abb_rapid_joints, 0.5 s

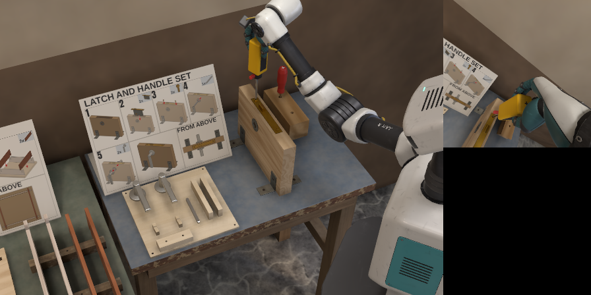R joints 56 30 74 5 -96 23, 579 -518 381, 2 1 -100, 76 -64 1, 34, tips 4 22 123, 25 68 125, 8 74 125, -11 43 56, -22 42 51. Torso joints 401. Base. Camera 5 871 1498, 31 -63 -71, -90 -44 0
MoveAbsJ [56.0,30.2,73.8,5.4,-96.4,22.8], vmax, fine, tool0;
g_MoveTo 34.3;
Set_thumb [4.1,21.7,122.9];
Set_index [24.6,67.8,124.7];
Set_middle [8.2,74.0,125.1];
Set_ring [-10.6,42.9,56.1];
Set_little [-22.0,41.5,51.1];
Set_torso [401.1];
Set_base [0.0,0.0,0.0];

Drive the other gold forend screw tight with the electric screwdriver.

MoveAbsJ [55.0,32.6,75.5,12.6,-95.5,16.5], vmax, fine, tool0;
g_MoveTo 20.1;
Set_thumb [28.9,63.7,105.4];
Set_index [21.6,51.4,119.3];
Set_middle [5.3,52.0,117.0];
Set_ring [-10.8,42.8,55.3];
Set_little [-21.5,41.3,51.7];
Set_base [-0.1,-0.1,0.0];
